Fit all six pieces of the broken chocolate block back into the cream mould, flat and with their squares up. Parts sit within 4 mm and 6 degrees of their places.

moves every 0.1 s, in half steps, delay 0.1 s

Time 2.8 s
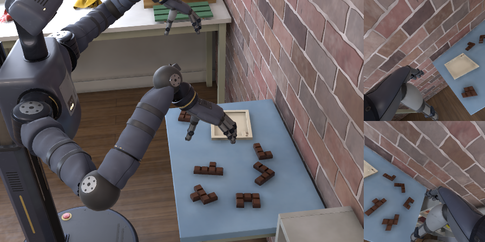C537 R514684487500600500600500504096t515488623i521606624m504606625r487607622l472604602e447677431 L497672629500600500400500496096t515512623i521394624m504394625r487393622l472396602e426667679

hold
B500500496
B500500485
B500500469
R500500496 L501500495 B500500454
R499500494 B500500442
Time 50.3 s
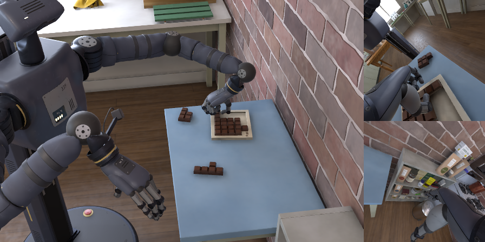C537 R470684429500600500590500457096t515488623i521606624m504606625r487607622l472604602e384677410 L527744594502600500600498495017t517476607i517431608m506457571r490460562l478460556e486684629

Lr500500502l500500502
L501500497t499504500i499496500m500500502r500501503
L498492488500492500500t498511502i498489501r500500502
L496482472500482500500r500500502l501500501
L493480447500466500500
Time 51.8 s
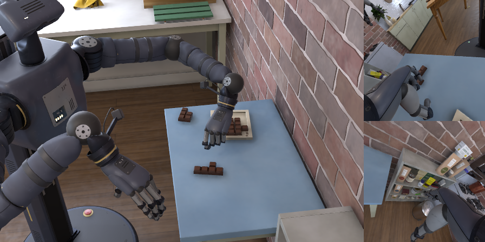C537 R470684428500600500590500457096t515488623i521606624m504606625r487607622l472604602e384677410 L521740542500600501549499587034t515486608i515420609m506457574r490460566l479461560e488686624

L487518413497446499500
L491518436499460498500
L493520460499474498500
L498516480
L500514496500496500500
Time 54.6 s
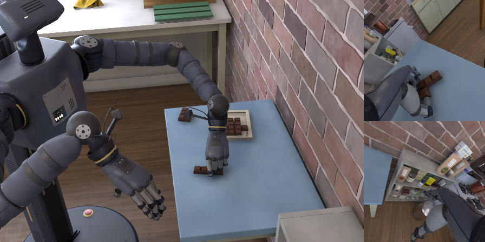C537 R470684429500600500590500457096t515488623i521606624m504606625r487607622l472604602e384677410 L518751524500600500513500599028t516483608i516423608m506457572r490460564l479461558e490690618

L498478501m500500497r500500497
L498466501m500500497l500500498
L503462505500496500500i501509498m500500497r500500497l500500498
L509468516500490500500t500492498m500500497l500500498
L516476537499476503500e490476538
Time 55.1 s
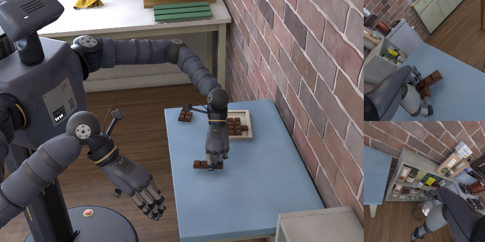C537 R470684428500600500590500457096t515488623i521606624m504606625r487607622l472604602e384677410 L518744525501600500511500599027t516482607i517423608m506457568r491460560l479460554e490688619

L526476559499460503500m500500497r500499497l500499498
L535478577501448502500
L537482585500444500500
L538488587500442500500m500499498r499499499l500499499
L541490587501440502500
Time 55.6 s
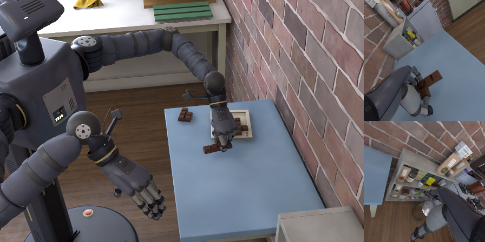C537 R470684429500600500590500457096t515488623i521606624m504606625r487607622l472604602e384677410 L527739543500600500469500595027t516482607i517423608m506457564r491459557l479459552e484682634

L541492587499440503500
L540492586500440500500t501492498m500499499r500498499
L540496586500440500500
L541498587500440500500
L539502588500440500500
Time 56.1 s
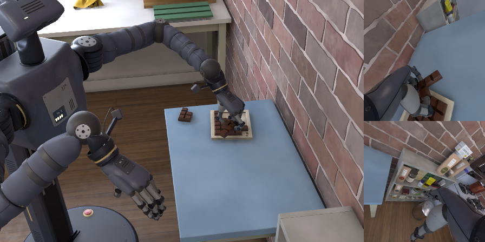C537 R470684429500600500590500457096t515488623i521606624m504606625r487607622l472604602e384677410 L538737567499600499423500563028t516482607i517423608m506455562r490457556l478459551e474679647

L539504588501440502500e481488520
L539508584500440500500
L537510580500444500500
L529516567500454500500
L521518545500470500500
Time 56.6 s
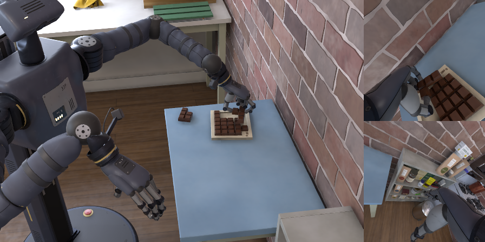C537 R470684429500600500590500457096t515488623i521606624m504606625r487607622l472604602e384677410 L548739590500600498401500515028t517482607i517423608m506455562r490457556l478459551e469677653

L511520524500484500500
L504518507
L500512500
L499506498
hold
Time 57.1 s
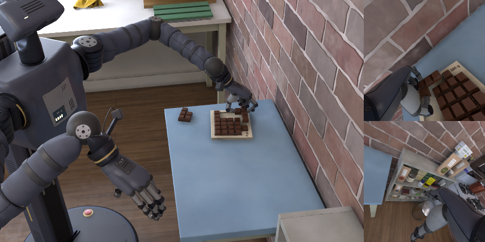C537 R470684428500600500590500457096t515488623i521606624m504606625r487607622l472604602e384677410 L550744594500600497400500504028t517482607i517423608m506455562r490457556l478459551e469678652

hold
L500500500
hold
L498500501500498500500
hold
L500498500
L500502500
L498508501499500498500
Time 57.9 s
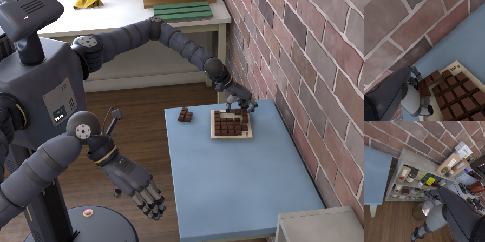C537 R470684429500600500590500457096t515488623i521606624m504606625r487607622l472604602e384677410 L550744594500600497400500503028t517482607i517423608m506455562r490457556l478459551e469678652

L497512502500500496500
L498510501
L497508499
L500508500
L499506498
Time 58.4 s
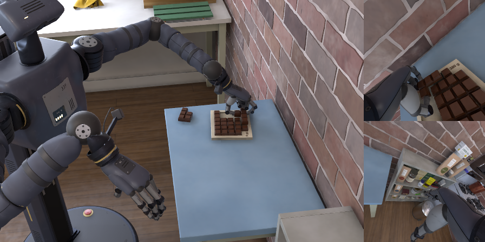C537 R470684429500600500590500457096t515488623i521606624m504606625r487607622l472604602e384677410 L550747594502600497400502503028t517482607i517423608m506455562r490457556l478459551e469679653

L497504499
L496502498
L496502498
L496504498
L497506499
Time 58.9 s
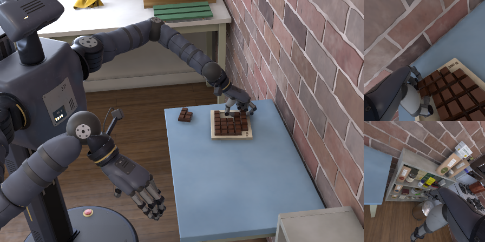C537 R470684429500600500590500457096t515488623i521606624m504606625r487607622l472604602e384677410 L549748594502600497400502503028t517482607i517423608m506455562r490457556l478459551e469679652

L500508500
L503508501
L504506500
hold
hold
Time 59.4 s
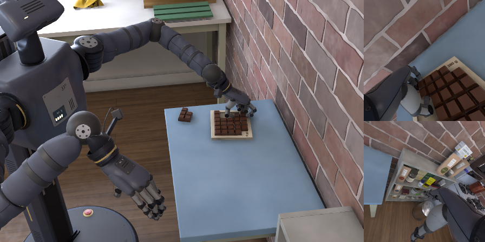C537 R470684429500600500590500457096t515488623i521606624m504606625r487607622l472604602e384677410 L550750594502600497400502503028t517482607i517423608m506455562r490457556l478459551e469680652

Lt500494499i501507498
L500498500t500498500i500503500
Lt500501500i500499500
L500496500t500502500i500498500
L500490500t499503501i499497502
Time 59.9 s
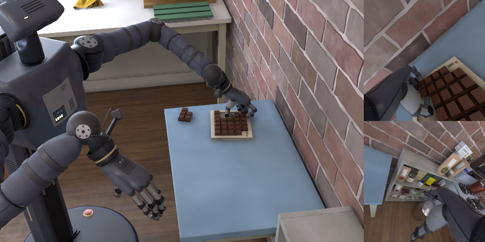C537 R470684429500600500590500457096t515488623i521606624m504606625r487607622l472604602e384677410 L550750594502600497400502503030t516483607i516422608m506455562r490457556l478459551e469680652

L500484500
L500478500t499502502m500501502r500501502l500501501
L500474500t500501501m500501507r500502504l500501503
L500482500m500501508r500503505
Lm500501507r500502506l501501506
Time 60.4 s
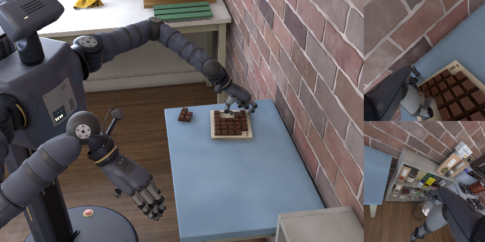C537 R470684429500600500590500457096t515488623i521606624m504606625r487607622l472604602e384677410 L550745594502600497400502503034t516486609i515420610m506456567r490458558l478460553e469679653

Lm500500505r500500504
Lm500500504r500500504
L497498502l500500502
L485490502500502500500r500500502
L468480504500504500500
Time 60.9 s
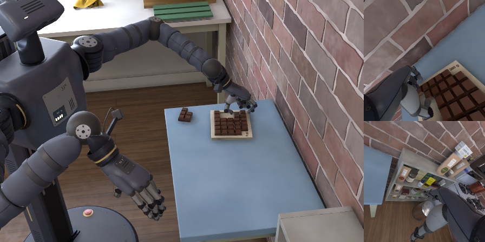C537 R470684429500600500590500457096t515488623i521606624m504606625r487607622l472604602e384677410 L549744594502600497400502503034t516486609i515420610m506456574r490460565l479460559e468679653

L439478510501506497500r500500501
L414480514501510497500l500501501
L397486517501512497500
L390492517500512496500
L388500518500512496500
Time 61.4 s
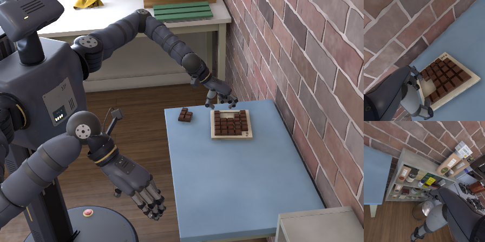C537 R470684429500600500590500457096t515488623i521606624m504606625r487607622l472604602e384677410 L529739597505600498401505511034t516486609i515420610m506456574r490460566l478461560e456674663

L388504518501512497500e415476537
L393510517501512497500
L402516514501512497500
L428522511502508499500
L457522506500506500500
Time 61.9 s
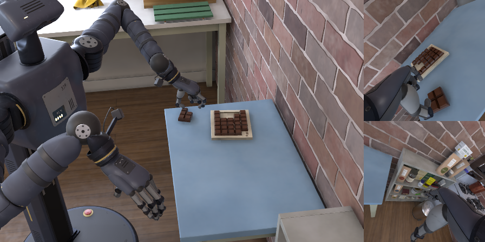C537 R470684429500600500590500457096t515488623i521606624m504606625r487607622l472604602e384677410 L501742602509600498403509522034t516486609i515420610m506456574r490460566l478461560e433667672

L481520504
L494514501
L500506500
L500502500
hold
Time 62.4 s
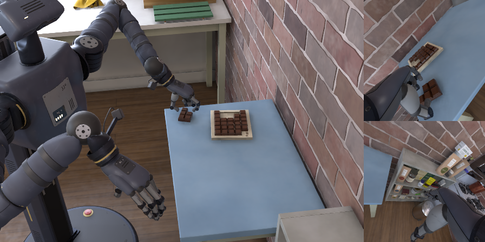C537 R470684429500600500590500457096t515488623i521606624m504606625r487607622l472604602e384677410 L497745603508600498403509524034t516486609i515420610m506456574r490460566l478461560e430666672

hold
L500506500
L500512500
L500520500
L500522500
L500520500
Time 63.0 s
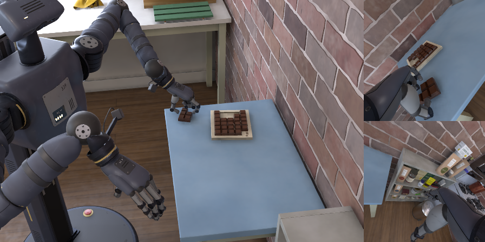C537 R470684429500600500590500457096t515488623i521606624m504606625r487607622l472604602e384677410 L497749603508600498403509524034t516486609i515420610m506456574r490460566l478461560e431667672

L500514500
hold
hold
hold
Lt501495498i501505498
hold
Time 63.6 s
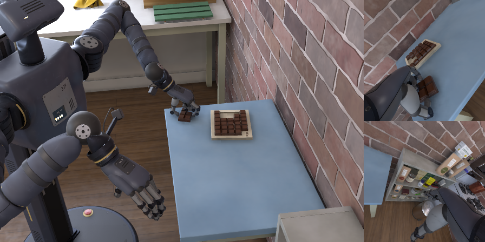C537 R470684429500600500590500457096t515488623i521606624m504606625r487607622l472604602e384677410 L497751603508600498403509524034t516486609i515420610m506456574r490460566l478461560e433667672

hold
Lt499500500i500499500
Lt499497500i500503500m500500498r500500499l501499498
Lt500494500i501506499m500500497r500500497
L500496500t501493499i501508498m500500497l501499497
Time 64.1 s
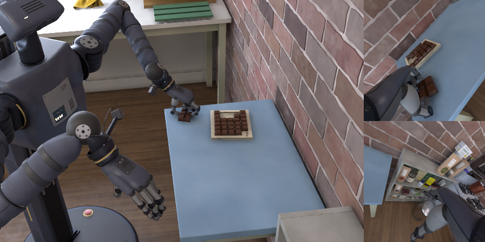C537 R470684429500600500590500457096t515488623i521606624m504606625r487607622l472604602e384677410 L497751603508600498403509524028t516483608i516423609m506456572r490460565l479461558e433667672

L500492500m500500497r500500497
L500482500t501492497i501508497m500500497r500500497l500500498
L500468500m500500497r500500497l500500498
L504462500500504500500t500491497i501509497m500500497r500500497l500500498
L511468499499510498500m500500497r500500497l500499498
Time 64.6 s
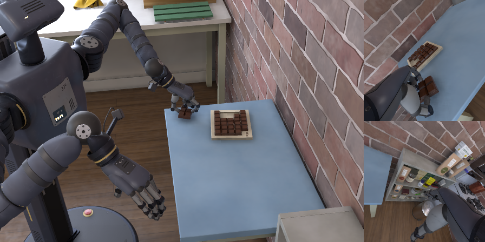C537 R470684429500600500590500457096t515488623i521606624m504606625r487607622l472604602e384677410 L498745603508600498403509525028t517482607i516424608m506456568r490460560l479460555e430666672

L524476498499522498500e495496499
L540478498500538500500m500500497r500499497l500499498e507492496
L549480497499546498500
L548484496498544497500
L544488496499540498500m500499498r499499499l500499498
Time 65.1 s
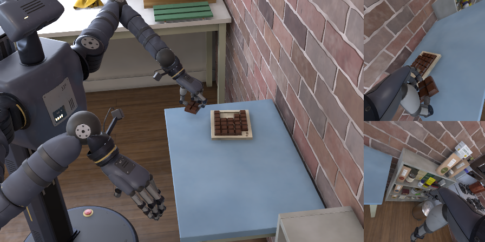C537 R470684429500600500590500457096t515488623i521606624m504606625r487607622l472604602e384677410 L506740602508600495414510551028t517482607i516424608m506456564r490459557l478459553e431663672

L542490497499538498500
L542492497498538497500
L542494497499540498500r500498499
L546496497499544498500
L554496494497552499500
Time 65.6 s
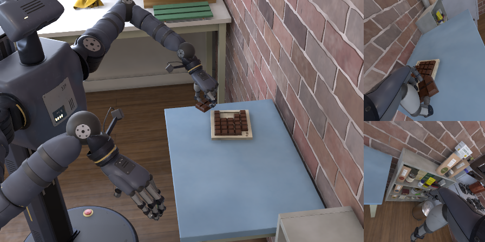C537 R470684429500600500590500457096t515488623i521606624m504606625r487607622l472604602e384677410 L518738601507599491438511578028t517482607i516424608m506455563r490457556l478458551e440665669

L561498493496556498500
L562502492496558498500
L561506493497556499500
L556510493497554499500
L545514495499542498500
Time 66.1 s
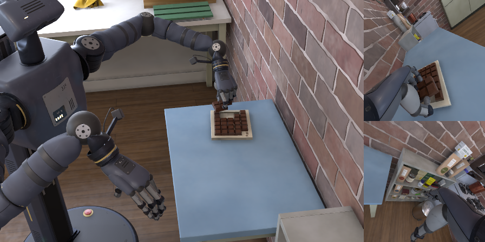C537 R470684429500600500590500457096t515488623i521606624m504606625r487607622l472604602e384677410 L535739599501599485490515598028t517482607i516424608m506455563r490457556l478458551e464679657

L530518497499528498500
L514518501500514500500
L503518501
L500512500502502499500
hold
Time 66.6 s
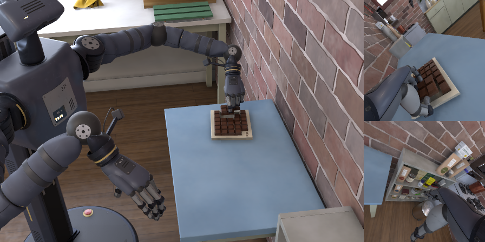C537 R470684429500600500590500457096t515488623i521606624m504606625r487607622l472604602e384677410 L539743598499599485503515599028t517482607i516424608m506455563r490457556l478458551e471684650

hold
L498500501
hold
hold
L500500500
L500502500499504507500
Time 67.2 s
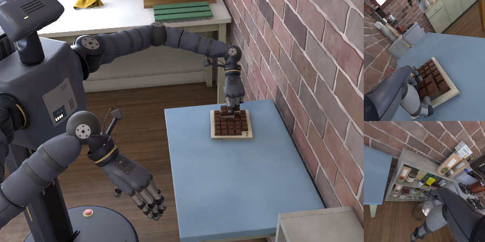C537 R470684429500600500590500457096t515488623i521606624m504606625r487607622l472604602e384677410 L539743598499599485504515599028t517482607i516424608m506455563r490457556l478458551e471684650

L500502500499506514500
L502504499498506513500
L501508502
L498510501
L498510501
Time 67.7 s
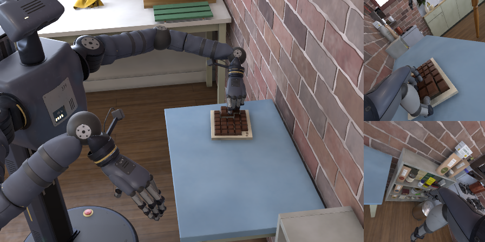C537 R470684429500600500590500457096t515488623i521606624m504606625r487607622l472604602e384677410 L539745598491598484506516598028t517482607i516424608m506455563r490457556l478458551e474686646

L500508500
L502508499
L501506497
L498504497
L498506497
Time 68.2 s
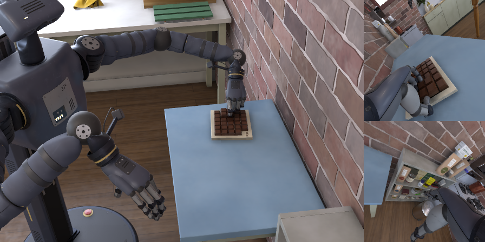C537 R470684429500600500590500457096t515488623i521606624m504606625r487607622l472604602e384677410 L539747598491598484506516598028t517482607i516424608m506455563r490457556l478458551e474687645

L499508498
hold
hold
Lt499493498i501507497
Lt500498499i501503499
Lt500501500i500499500
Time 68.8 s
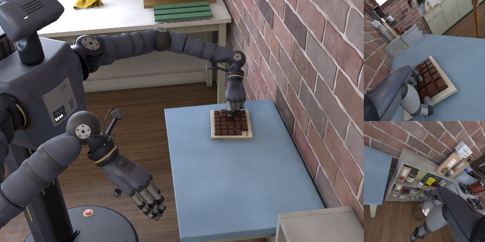C537 R470684429500600500590500457096t515488623i521606624m504606625r487607622l472604602e384677410 L539748598491598484506516598028t517482607i516424608m506455563r490457556l478458551e474687645

Lt500502500i500498500
Lt499504502i499496502
hold
hold
Lt500501501i499497502
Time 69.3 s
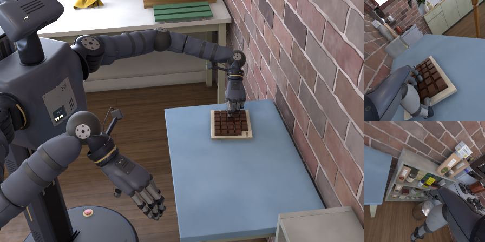C537 R470684429500600500590500457096t515488623i521606624m504606625r487607622l472604602e384677410 L539748598492598484506516598032t516485608i516422609m506455563r490457556l478458551e474687645

Lt500501501i499497502
L500502500
Lt500501501i499496502
L501502497
L501500497i499496501
L501496497
L499490498i499496501
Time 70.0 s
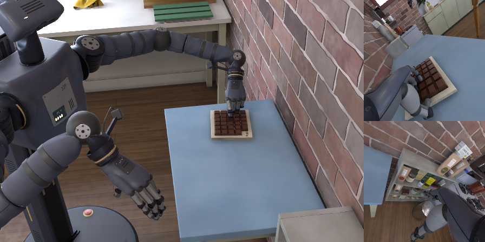C537 R470684429500600500590500457096t515488623i521606624m504606625r487607622l472604602e384677410 L539748598491598484506517598035t516487610i515419611m506455563r490457556l478458551e474687645

L498480501502498499500i500500499m500501502r500501502l500501501
L495466507502494499500t500500499i501502499m500501506r500502504l500502504
L487442517503484498500i501503499m500500507r500504505l501503504
L476422530508474498500i500502499m500500506r500502506l501501505
L465416543510462497500m500500506r500500504
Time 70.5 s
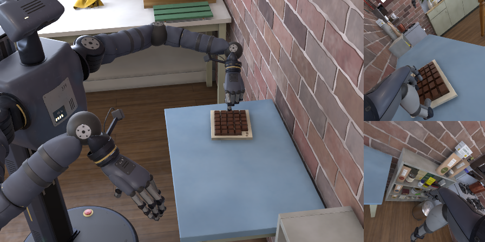C537 R470684428500600500590500457096t515488623i521606624m504606625r487607622l472604602e384677410 L538738600494599486498514599034t516486609i516419610m506456569r490460560l478461554e471683650

L456422553511454496500r500499503l500500503
L452440557514448497500r500500502
L454462556515448498500m500500501r500500502l500500502
L465480543512460500500m500500501r500500502
L477492529505474501500
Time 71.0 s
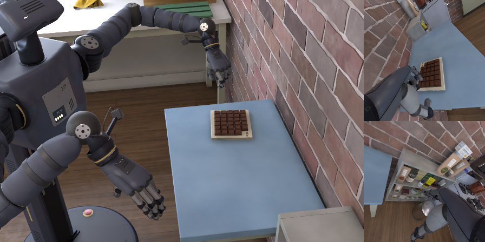C537 R470684429500600500590500457096t515488623i521606624m504606625r487607622l472604602e384677410 L526722615501600498456502590034t516486609i515420610m506456574r490460565l478461558e447669667

L489500513503486501500l501500501
L498502504
hold
hold
hold
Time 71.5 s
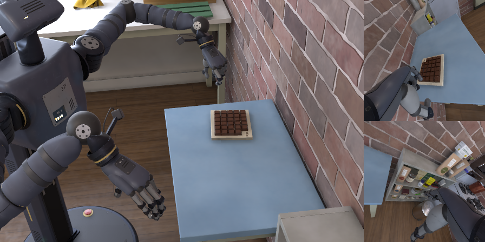C537 R470684429500600500590500457096t515488623i521606624m504606625r487607622l472604602e384677410 L524721618500600500449500586034t516486609i515420610m506456574r490459566l479461560e441666669

hold
hold
hold
hold
hold
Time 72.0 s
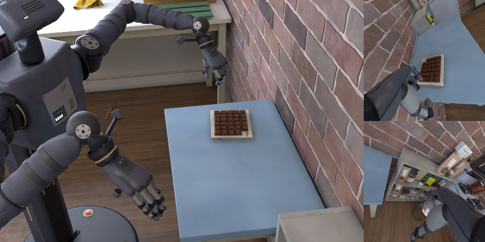C537 R470684429500600500590500457096t515488623i521606624m504606625r487607622l472604602e384677410 L524721618500600500449500586034t516486609i515420610m506456574r490459566l479461560e441667669

hold
hold
hold
hold
hold
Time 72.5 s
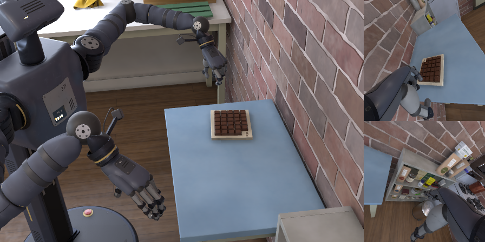C537 R470684429500600500590500457096t515488623i521606624m504606625r487607622l472604602e384677410 L524721618500600500449500586034t516486609i515420610m506456574r490459566l479461560e441667669

done
